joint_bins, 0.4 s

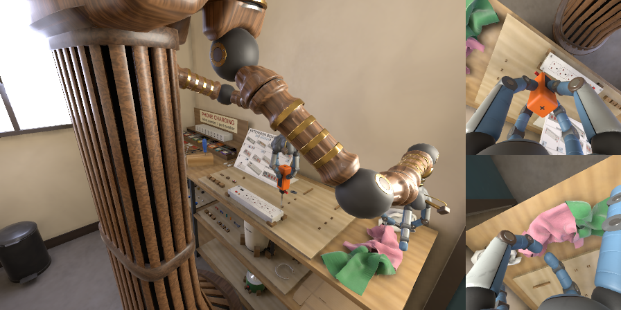R joints 94 50 -84 87 50 -93 -109, 501 -698 130, -1 0 -100, -15 99 0, 13, tips 0 -16 163, 146 0 158, 0 16 163, -146 0 158. L joints -8 70 -93 99 69 -90 84, 402 -272 251, 0 -1 -100, -92 40 0, 35, tips 0 25 179, 27 -1 178, 0 -30 179, -27 0 178. Torso joints 511. Camera -393 -626 677, 72 58 -37, 63 -78 0

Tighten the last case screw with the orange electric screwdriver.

128 128 128 128 128 128 128 17 128 128 128 128 128 128 128 128 128 128 128 128 128 126 126 127 125 130 128 25 128 128 128 128 128 128 128 128 128 128 128 128 128
